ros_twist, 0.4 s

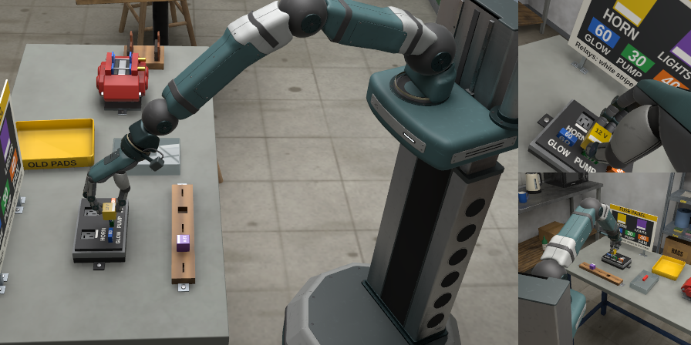R 787 -76 101, 6 16 -99, 94 -35 0, 22, tips 15 28 124, 21 65 125, 4 65 125. Base. Camera 1096 1080 1206, -39 -66 -64, -89 45 7

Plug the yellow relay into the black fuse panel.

twist: {linear: {x: 0.111, y: 0.007, z: -0.042}, angular: {x: -0.01, y: 0.00, z: 0.05}}
gripper: {position: 0.008}
thumb: {thumb_x: 0.000, thumb_y: 0.000, thumb_z: 0.000}
index: {index_x: 0.000, index_y: 0.000, index_z: 0.000}
middle: {middle_x: 0.000, middle_y: 0.000, middle_z: 0.000}
cmd_vel: {linear: {x: 0.000, y: 0.000}, angular: {z: 0.000}}
